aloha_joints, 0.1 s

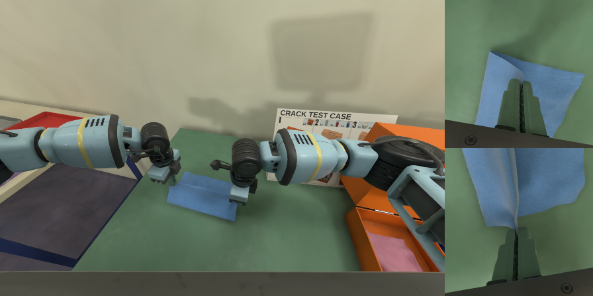R joints 97 24 -93 112 79 -85 12, 390 -52 78, 1 2 -100, 97 -24 1, 2. L joints 108 40 -104 106 -94 77 -38, 455 186 78, 0 1 -100, 97 -25 -1, 2. Torso joints 475. Base. Head 0 44. Camera 148 0 549, 72 0 -70, 0 -100 0
[1.880, 0.704, -1.822, 1.857, -1.634, 1.344, -0.660, 0.02, 1.702, 0.422, -1.628, 1.949, 1.370, -1.492, 0.206, 0.02, 0.475, 0.000, 0.000, 0.000, 0.001, 0.769]

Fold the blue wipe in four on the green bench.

[1.853, 0.666, -1.823, 1.778, -1.644, 1.325, -0.697, 0.00, 1.683, 0.423, -1.637, 1.887, 1.352, -1.470, 0.149, 0.00, 0.475, 0.000, 0.000, 0.000, 0.001, 0.770]
